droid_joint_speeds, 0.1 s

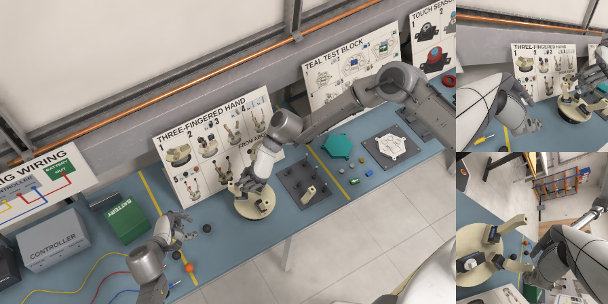R joints 87 29 -123 76 22 34 3, 652 76 178, 40 50 -77, -75 66 4, 18, tips 15 27 134, 16 76 135, 7 48 75, -11 44 68. L joints 62 75 -103 93 15 19 111, 622 297 192, -16 -62 -77, -97 26 -1, 16, tips 15 -28 134, 17 -74 136, 7 -46 80, -11 -44 71. Torso joints 874. Camera 131 446 1407, 44 -27 -85, -59 -81 -5

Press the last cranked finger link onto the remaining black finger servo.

[-0.16, 0.34, 0.38, 0.68, 0.08, -1.02, 0.08, 0.83, 0.000, 0.000, 0.000, 0.000, 0.000, 0.000, 0.003, -0.011, 0.019, 0.000, 0.000, 0.000, 0.00, 0.00, 0.00, 0.00, 0.00, 0.00, 0.00, 0.85, 0.000, 0.000, 0.000, 0.000, 0.000, 0.000, 0.000, 0.000, 0.000, 0.000, 0.000, 0.000, 0.000]
